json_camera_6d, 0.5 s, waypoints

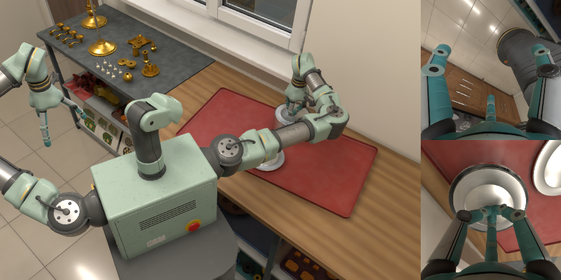R 336 -114 1492, 0 67 74, -100 1 -1, 0, tips 0 -5 146, 6 4 146, -4 5 146. L -483 -52 1149, 0 69 73, 90 -33 30, 142, tips 0 82 147, 71 -41 147, -71 -41 147. Base. Camera 1919, 0 -68 -73
{"right": {"position": [0.336, -0.114, 1.492], "rotation": [0.016, 0.741, -0.671, -1.000, 0.012, -0.010], "gripper": 0.000, "thumb": [0.000, -0.005, 0.146], "index": [0.006, 0.004, 0.146], "middle": [-0.004, 0.005, 0.146]}, "left": {"position": [-0.483, -0.052, 1.149], "rotation": [-0.445, -0.651, 0.615, 0.896, -0.326, 0.302], "gripper": 0.142, "thumb": [0.000, 0.082, 0.147], "index": [0.071, -0.041, 0.147], "middle": [-0.071, -0.041, 0.147]}, "base": [0.000, 0.000, 0.000]}

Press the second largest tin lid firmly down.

{"right": {"position": [0.340, -0.102, 1.494], "rotation": [0.012, 0.733, -0.681, -1.000, 0.010, -0.007], "gripper": 0.032, "thumb": [0.000, 0.019, 0.130], "index": [-0.022, -0.012, 0.121], "middle": [0.024, -0.015, 0.121]}, "left": {"position": [-0.482, -0.052, 1.150], "rotation": [-0.445, -0.652, 0.614, 0.896, -0.325, 0.304], "gripper": 0.142, "thumb": [0.000, 0.082, 0.147], "index": [0.071, -0.041, 0.147], "middle": [-0.071, -0.041, 0.147]}, "base": [0.000, 0.000, 0.000]}
